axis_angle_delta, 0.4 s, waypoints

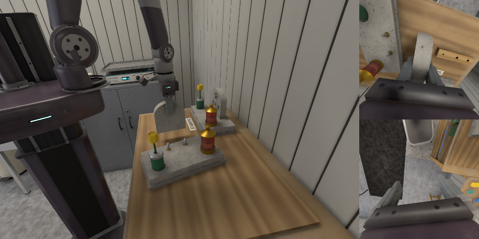R 345 -56 348, 0 0 -100, 0 100 0, 94. L 48 465 164, 1 -1 -100, -96 28 -1, 34. Base. Camera 635 205 460, -78 41 -48, 50 87 -7

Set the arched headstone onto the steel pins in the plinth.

right position: 0.0 0.0 0.0; rotation: 0.89 -0.45 0.06 0.1
left position: 2.1 -0.6 2.8; rotation: 0.01 0.00 -1.00 26.2; gripper: 2.4
base: 0.0 0.0 0.0
